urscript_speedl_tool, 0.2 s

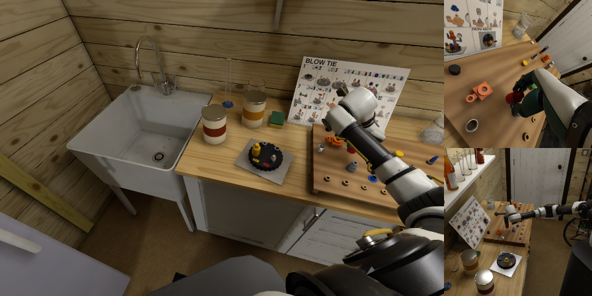R 481 520 480, 0 100 0, 100 0 10, 23, tips 15 27 124, 24 64 125, 6 65 125, -10 43 56, -22 42 51. Base. Head -21 48. Camera 1548, 0 75 67, 100 0 0

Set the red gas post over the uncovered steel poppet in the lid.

speedl(in_tool([0.053, -0.163, -0.008, -0.01, 0.00, -0.67]), a=5)
rq_move(235)
set_thumb([0.000, 0.000, 0.000])
set_index([0.000, 0.000, 0.000])
set_middle([0.000, 0.000, 0.000])
set_ring([0.000, 0.000, 0.000])
set_little([0.000, 0.000, 0.000])
set_base([0.000, 0.000, 0.00])
set_head([0.00, 0.00])
